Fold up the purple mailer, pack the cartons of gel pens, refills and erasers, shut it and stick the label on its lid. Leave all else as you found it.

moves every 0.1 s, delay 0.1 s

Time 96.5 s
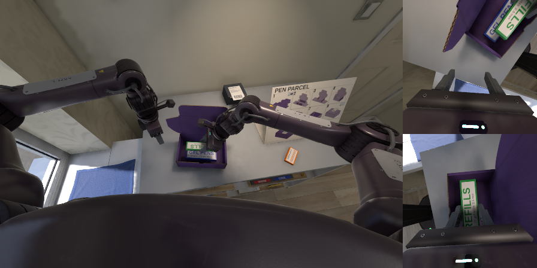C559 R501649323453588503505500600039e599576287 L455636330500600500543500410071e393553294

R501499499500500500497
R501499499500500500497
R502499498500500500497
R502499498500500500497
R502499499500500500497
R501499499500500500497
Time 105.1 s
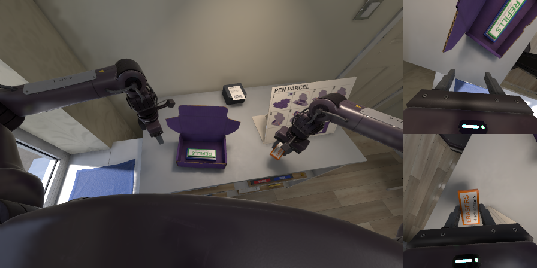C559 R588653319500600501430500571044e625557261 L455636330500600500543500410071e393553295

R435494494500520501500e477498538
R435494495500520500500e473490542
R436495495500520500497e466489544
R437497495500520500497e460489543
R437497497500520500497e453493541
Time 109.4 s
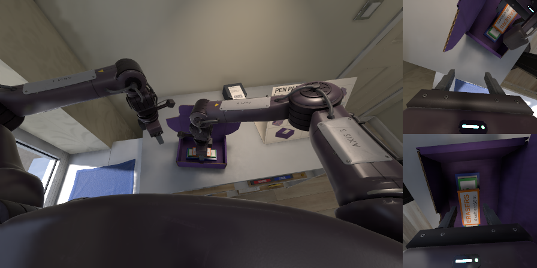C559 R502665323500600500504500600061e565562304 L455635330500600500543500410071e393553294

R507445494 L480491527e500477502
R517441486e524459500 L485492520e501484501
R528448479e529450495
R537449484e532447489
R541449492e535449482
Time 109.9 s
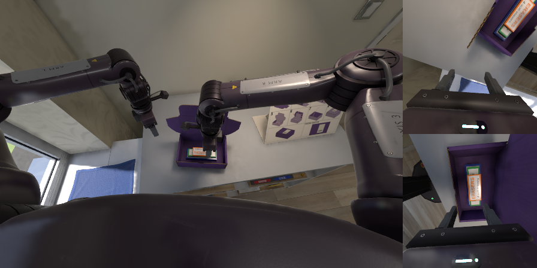C559 R511639316500600501504499600061e576545304 L449633338500600500543500410071e393547294

R542450498e537453476
R539454501e533459473
R524472501e518477483
R509491499e505493495
hold
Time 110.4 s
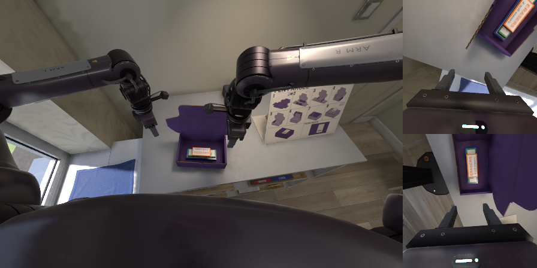C558 R528619317500600500504500600061e592523292 L449633338500600500543500410071e393547295

hold
hold
hold
L502499498
L503499498
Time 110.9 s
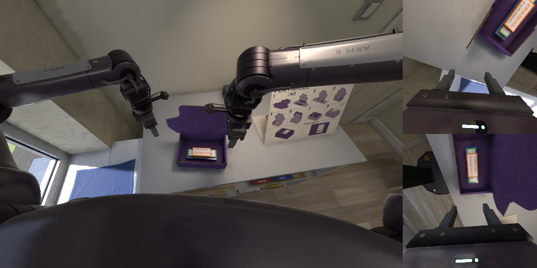C559 R528619316500600500504500600061e593523292 L449634338500600500543500410071e393547294

R500499499
hold
L500499499
hold
R501497499 L500496499
R501490499e500492500 L501490499e502492502
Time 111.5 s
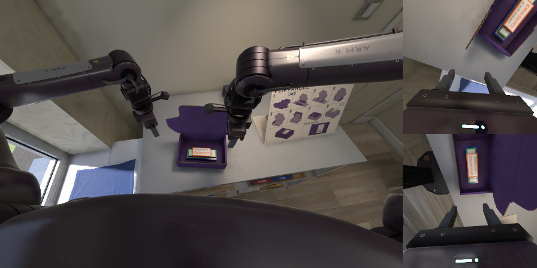C559 R528619316500600500504500600061e593522292 L449634338500600500543500410071e393547294

R501482498e500484500 L501482499e502484502
R500477498e500480500 L501477499e502480502
R501477498e499480500 L501476498e502480502
R501480499e499481501 L501479498e502481502
R501487499e498484503 L500486499e502483502
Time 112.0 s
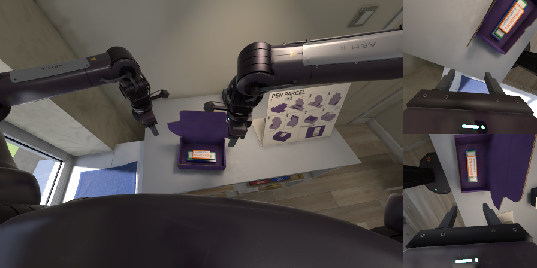C559 R528617316500600500504500600061e593523292 L449632338500600500543500409071e393547294

hold
hold
hold
hold
hold
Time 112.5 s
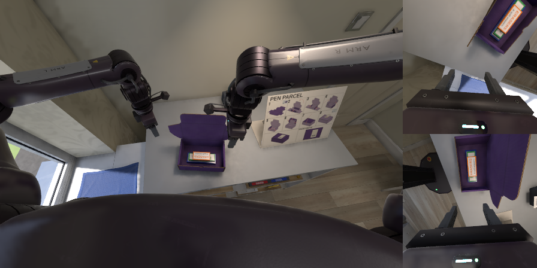C559 R528619316500600500504500600061e593522292 L449634338500600500543500410071e393547294

B498501501
B490504505
B479507511
R498497496 B475508513
B482506510
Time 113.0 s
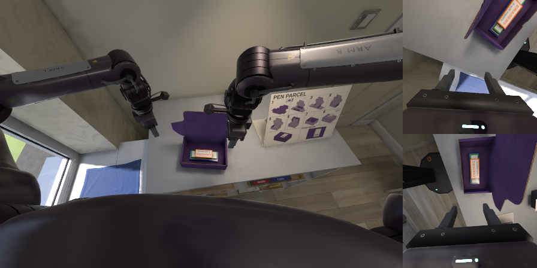C559 R528619315500600500504500600061e593522291 L449634336500600499543500410071e393547294

hold
hold
hold
hold
hold
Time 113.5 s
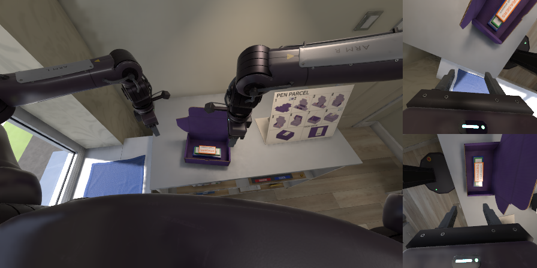C559 R528619317500600500505500600061e592522291 L450634338500600499543500409071e393547294

R497496491501500500500
hold
hold
hold
hold
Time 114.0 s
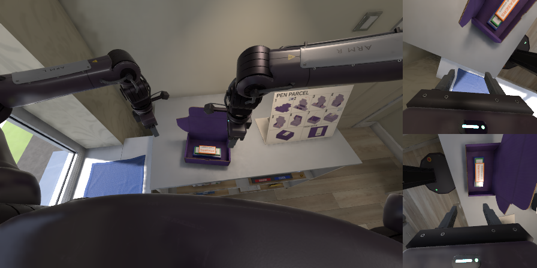C558 R528618317500600500505500600061e593522293 L449633338500600500543500410071e393547295

R517502517500501502463 L522487514502504498460e515484513
R531504533500501505500 L543475527503509496460e531468524
R538506539500501506500 L553470531504511496460e540461525
R538508540499502506500 L554472528504511496460e541470521
R533510541500502506500 L555474522504510495465e537482517
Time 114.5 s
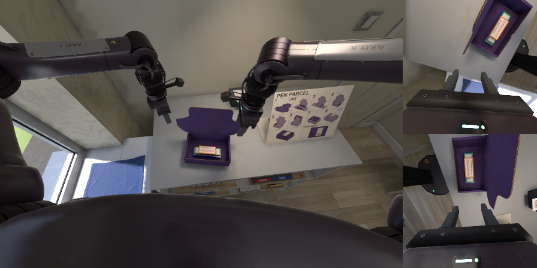C559 R541621331493600499506501600046e600525288 L467624349506600504530502405046e404536302

R527515539500501505500 L556478515504510494500e536490515
R517527533500501503500 L559483504505511494500
R507534526501501502500 L562490495505511494500
R502523514 L563494495504511495500
R500507503 L563495500504511495500
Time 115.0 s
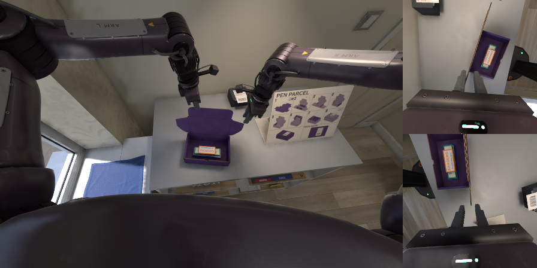C559 R551634349486599499508503600024e599533291 L501615353517598509511508401018e423530309

L561496510504510495500
L553498517504509495500
L532498513502506496500
L510499506501503498500
L499499501
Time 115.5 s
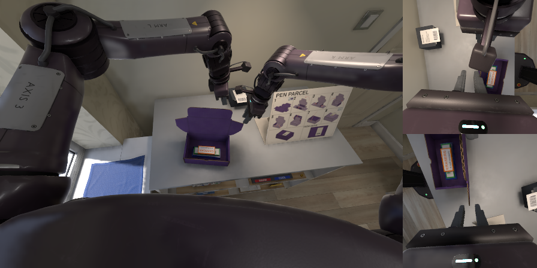C559 R551635350485599499508502600024e598534292 L526614359526596511495513401018e444532313

hold
hold
hold
hold
hold
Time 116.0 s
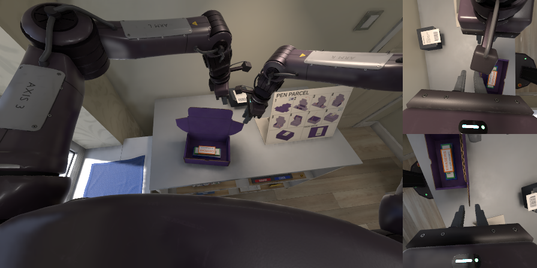C559 R551635350486599499508502600024e598534292 L527613359527596511495513401018e445533313

R498499499 L498500499
R497499499 L496500499
hold
hold
R499499498
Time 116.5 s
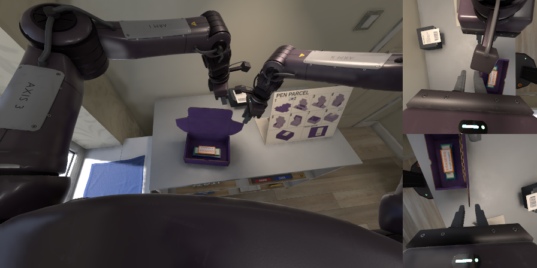C559 R551635350486599499508502600024e598534292 L526614359527596511495513401018e445533313

hold
R499501498500501500500 L499501498
R497506496500504500500 L499506496
R495513494500505499500 L498511494
R494519496501503499500 L498515495501500500500
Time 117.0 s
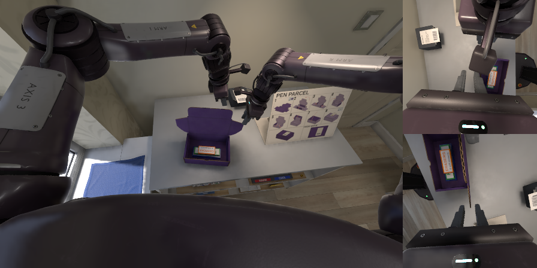C559 R550637349486599500512502599024e598535292 L526616359527596511495513401018e444533314

R493519498501501500476 L498515496
R495510499 L499509497
R498502499500500500500 L499502498
hold
hold
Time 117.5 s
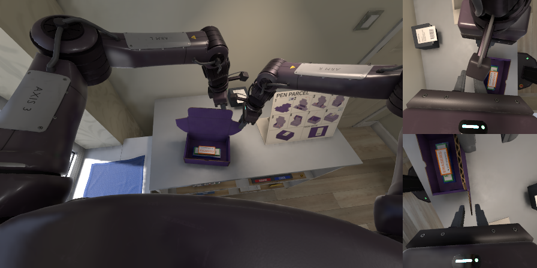C559 R548643348486599501514501599018e597540293 L526621357526596512495514401018e444537314

hold
hold
hold
R499499499500499500500 L499500495
R500499500501496500500 L498502483
R500499500501495500500 L496505474
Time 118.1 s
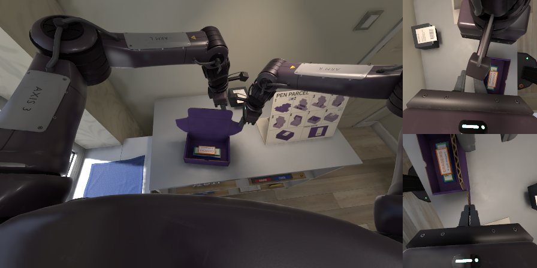C559 R548643348486599500513502599002e597540293 L526621357526596512495514401018e443537314

L496509474
L497513477
R500499501500501500500 L497517481
L497519485e499509501
L498521489e500509501
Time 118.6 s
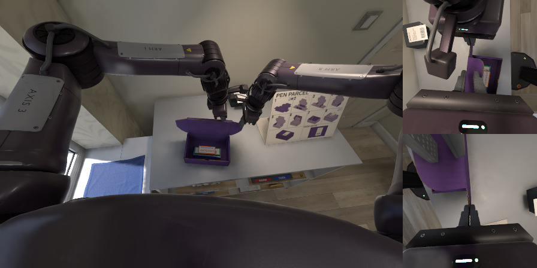C558 R548643349486599501508500600002e597539294 L525625346527596513495514401018e439539315

L495513496499500500506e500504500
Re496498502 L487486512498500502500e499491499
L474467523497500504500e493481497
L458471521497499503500
L445485512497499503500
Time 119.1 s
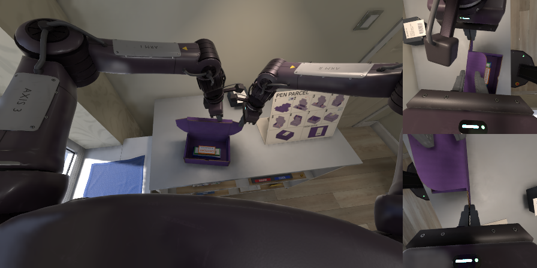C559 R548643349486599501509500600002e596539294 L520623349524596510495511401024e436536314

L438495506497499503500
L438503503496499504500e467497490
L440512502496499504500e472500490
L444522502497500504500
L449532502497500504500
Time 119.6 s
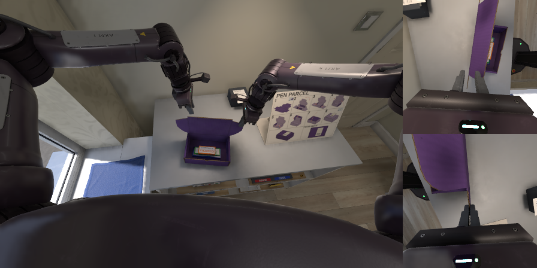C559 R549643349486599501509500600002e597539293 L488622353518598504497504400024e417534308

L459536502497499503500
L481530501
L499522500
L505519498
L506516498500500500476
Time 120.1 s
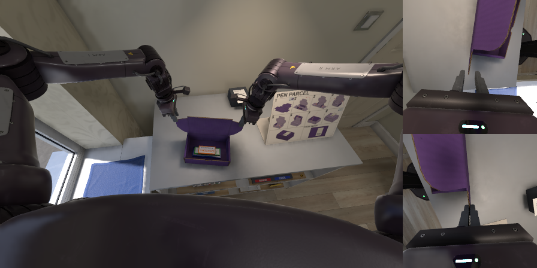C559 R549643348486599501509500600002e598538293 L472639355514599500497500400024e412541307

L503509498
hold
hold
hold
hold
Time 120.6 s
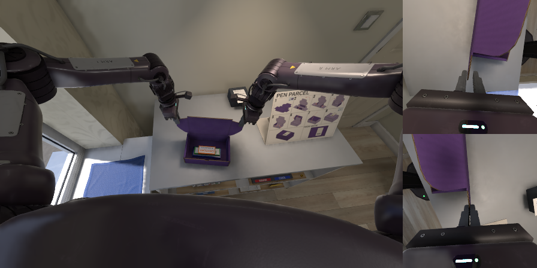C559 R549643348486599501509500600002e597538293 L473643354514599500497500400007e413544308

R500499497500504500500 L501499497501497500500
R498499491501517500500 L501499492501486500500e495501498
R496499485502529500500 L501499487502476500500e492502496
R494500482502533500500 L503500484502471499500
R493500483502534501500 L504500484502467499500
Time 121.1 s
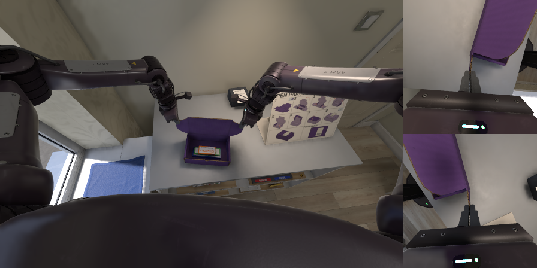C559 R548644345487599506533499595002e601540291 L473644352514599504517502401002e409545306

R491501485502534501500 L506501485502466498500
R489501487502534501500 L508501486502466498500
R488501487503534502500 L509501486503466497500e502507501
R488502487504533503500e496508504 L510501486504467497500
R487502489504532503500e492506507 L511502487504468496500
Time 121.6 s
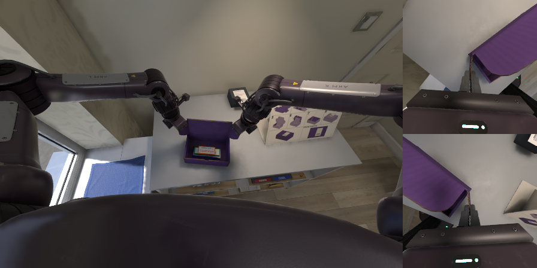C559 R543644338493598518584496555002e605546289 L476645344510598517573505432002e406549304

R487502490505531503500e490509508 L511502488504469495500
R487504490507529504500e491511507 L511504488506471495500
R489505489509525504500e493511506 L510505488509475495500
R491507488512519504500e495512504 L507507487512482495500
R494510486515512502500e496516503 L504510485514489495500
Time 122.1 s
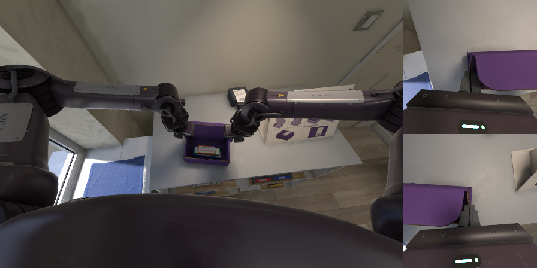C559 R537646333502594533600498501002e601550292 L482646338504594533598502482002e411554307

R497512485516506500500e497523500 L502512485516495496500e496522494
R498514486516502499500e501528496 L500513485517499498500e492527491
R498515488515500498500e502527494 L499514487516500498500e492522489
R499513490512500499500e502519495 L499511489513500499500e494512493
R500507494506500499500 L499506493506500500500e498505497
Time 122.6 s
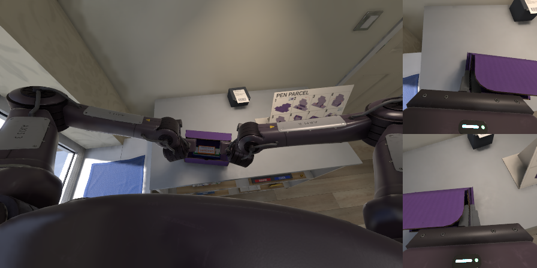C558 R535652327505579561600501490002e601562291 L483653331506579561600499493002e408565304

hold
hold
hold
L500500500500500500518
hold
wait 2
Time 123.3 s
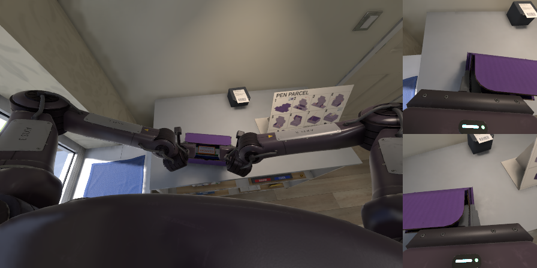C558 R534654325506575566600501490002e601564290 L483654330506575566600499493002e408566303

hold
hold
L500497496
L500487487e487517486
L494479482e474524474
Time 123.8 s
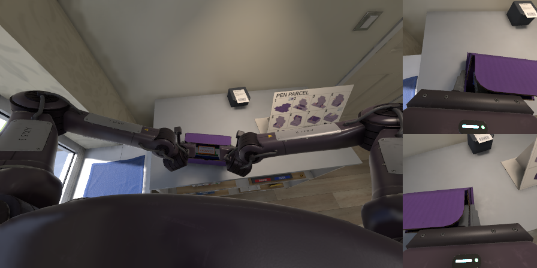C558 R534654325506575566600501490002e601564290 L483654330506575566600499493020e408567303

L476478484e466499474
L466478491499504502540e465467481
L473474501495515506540e468454483
L484471508491524509540e474458482
L492470511489528510540
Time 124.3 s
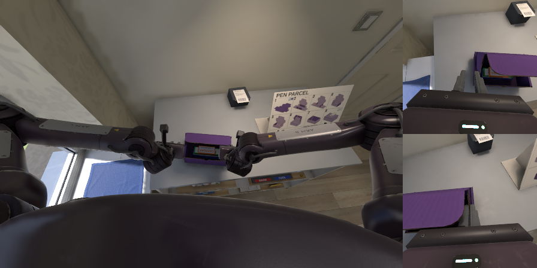C558 R535654325506575566600501490002e601564290 L472641325509578563598503482020e390560291

L500472512489528511540
L514477512490528511540
L525483512490528511540
L531487511490528511532e535483535
L533491509490527511500e541484535
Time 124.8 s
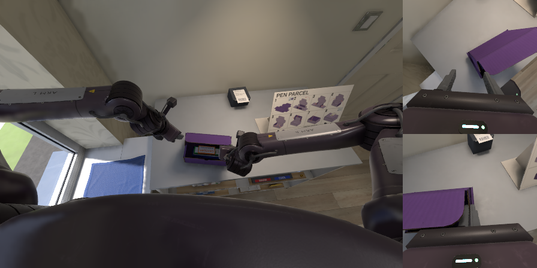C558 R535654325506575566600501490002e601564290 L475628331520591537573512433073e391547293

L535496506490527511500e545488533
L535501503490528511500e550490530
L533507500490528510500e554493526
L532513496489528510500e560491522
L530517494490528511500e564490517
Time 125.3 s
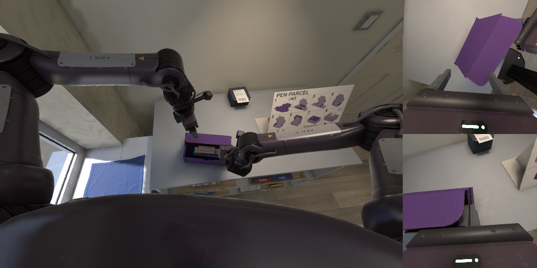C559 R534654325506575566600501490002e601564290 L494627334512599509525506403090e417540310

L525517495492524509500e557498511
L514515496496513505500e533504505
R500502499499500500518 L503512498499504501500
R499501499 L498507498
hold
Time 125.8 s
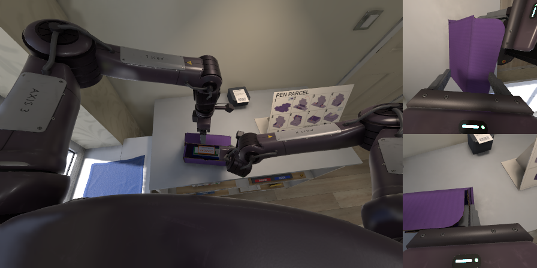C559 R534653325506575566600501491002e600564290 L504635332499600494491494401090e439538315

hold
L499500499
hold
R499497496
R498489486e511518485
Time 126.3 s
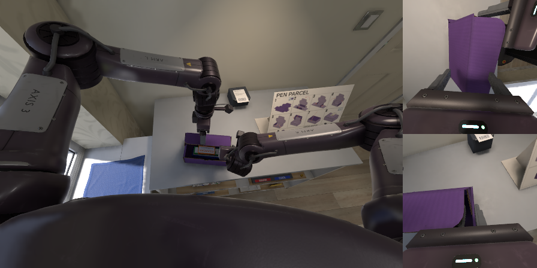C559 R534654325506575565600501490020e601564290 L504636332500600495491495401090e439539314

R503483478e521525473
R520486478e530498472
R532494487499500501480e532462479
R532504508495499504500e528454481
R528511525492498507500e524473475
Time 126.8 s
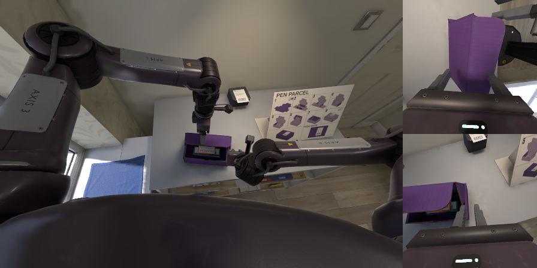C559 R542649317505576564600501490020e613563278 L504636332500600495491495401090e439539315

R525516534491497509500e517489477 L499501499501500500490
R522522542489496510500e506496492 L499503496503500500500
R513525550487495511500e492500513 L499506494504500499500
R493527552486495512500e476508532 L499508493504500499500
R473526550485496512500e462515543 L499507493505499499500
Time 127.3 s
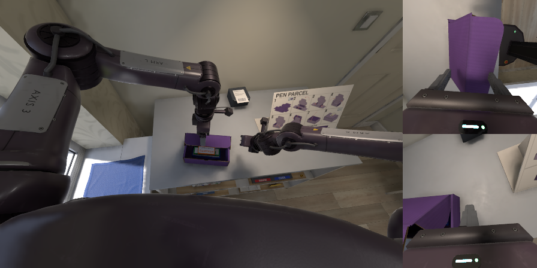C558 R555660338488587548598517495000e618556273 L503638331500600498491498400082e438540315

R461526544485496512500e453519544 L499507492505500499500
R453522535486496512500e447522540 L499507492505500499497
R444515520487496512500e447522531 L500508493505500500500
R438510505487496512500e448521524 L500509495505500500500
R436508493486496512500 L501509495506500500500
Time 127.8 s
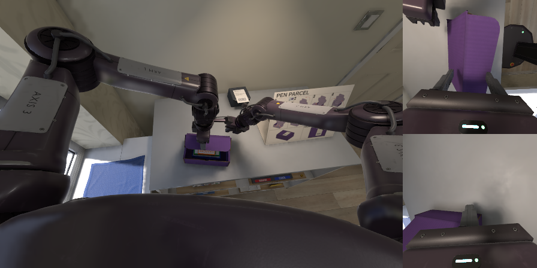C559 R533673359464591521592538495000e594566293 L504642327501600507491507401077e437541314

R444506487488496510500 L501509496506500499500
R469503487494498506500 L501509496505500499500
R492500490 L501509497505500499500
R501499494500500500500 L501512500
R502499498 L502514504
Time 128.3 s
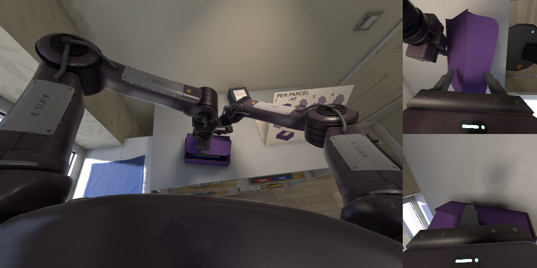C559 R511676355450586504586550492000e580573298 L505647325502599516491516402077e439544315

L501515507
L501513509501499500500
L501511510
L501510510500500500500
L500510511498500500500
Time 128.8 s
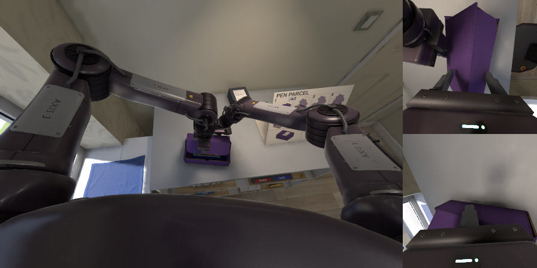C559 R511676355450587504586550492000e580573298 L505654329502599517492517402077e440548315

L500511510497500500500
L500515503497500500500
L499517496498500500500
L498516491
L498518487500500500500
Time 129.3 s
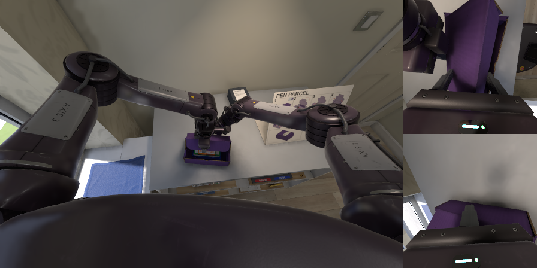C559 R511676355450587504586550492000e580573298 L505661332501599513491513401080e442552315

L498519487501500500500
L498516488500500500517e506509499
L498508487495500501500
L498504484491500501521
L498506486491500500500
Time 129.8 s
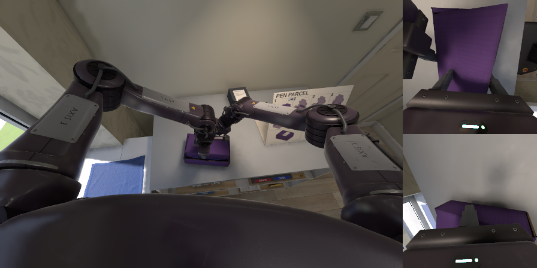C559 R511676355450587504586550492000e580573298 L505667327501599515491515401079e443556315

L498509490493500500500
L498509496495500501500
L499509497496500501500
L499509498
L499508498498500500500
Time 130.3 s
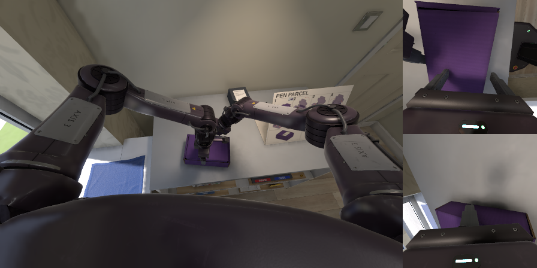C559 R511676355450587504586550492000e580573298 L505671324500600505491505401100e444559314

L499505498
hold
hold
hold
R513495504 L496476498
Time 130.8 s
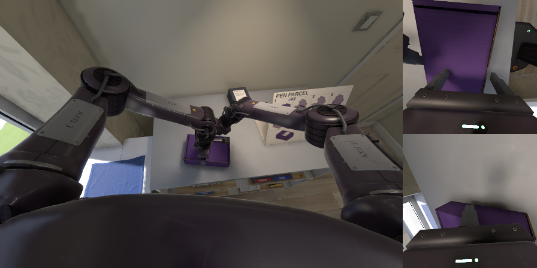C559 R511676355450587504586550492000e580573298 L505672324501600505491505401100e444560314

R526490509501499499500 L492450500e485468503
R530486512506494493500 L482446514498500500500
R528487512512489486526e501477507 L469455527497500500460
R525487515516485482500 L462461537497499500460
R524488517518483480500 L463468537498499500460
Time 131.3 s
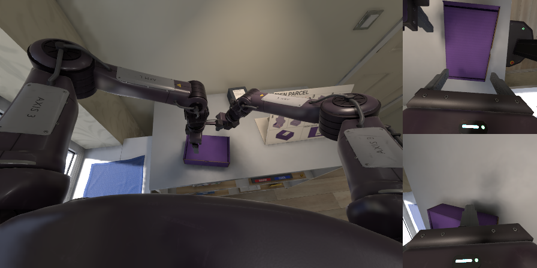C559 R524670361462592510593537508000e583566299 L494649332501600502492502400100e432546314

R524489518518483479500 L478482523
R525489519518484479500 L493494507500500501460
R525489520518484479500e496491502 L500499499500500501460
R524488520518483480500e502499499 L502499498500500500460
R523489521518483480500e504503498 L501499498500500500460
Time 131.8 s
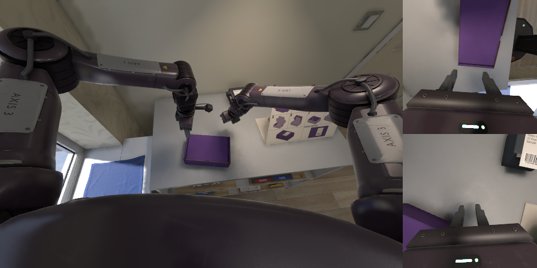C559 R538664372493593536589490544026e583555301 L487643341500600500492500400060e426540312

R522490523519484479500e501504499
R520490523519483479500e503507498
R520489524518483479500e507510496
R521489524518484479500e509514494
R520489524519483480500e507514495
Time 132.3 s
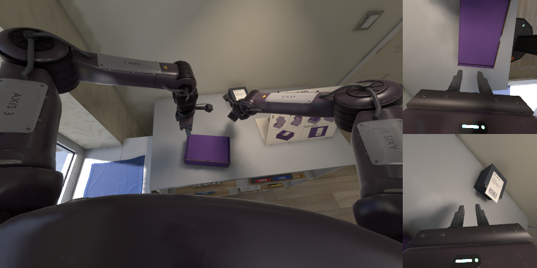C559 R550659386510574566557441557026e587557299 L487643341500600500492500400027e427540312

R521490525519483480500e505513495
R520490525519483479500e502517496
R519489525519483479500e499518496
R517490522517484481500e496520497
R510492513511490488500e495514498
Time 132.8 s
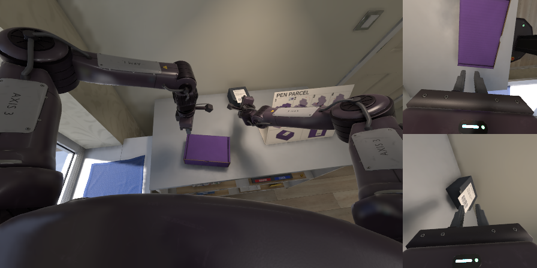C559 R562654400508542590511410542026e590564296 L487642341500600500492500400020e426540312

R502496503504496496500
hold
R499499499
hold
R500500499 L499500499
